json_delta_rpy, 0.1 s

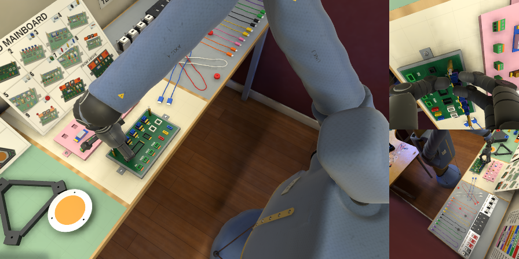R 662 98 773, 1 -20 -98, 95 -30 7, 10, tips 0 -20 157, 15 18 160, -15 8 157. Base. Camera 233 352 1618, 27 -44 -85, -83 -56 3

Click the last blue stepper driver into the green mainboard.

{"arm": {"position": {"x": -0.1, "y": -0.9, "z": 5.5}, "grip": 0.08, "middle": {"middle_x": 0.0, "middle_y": 7.6, "middle_z": 0.9}}}
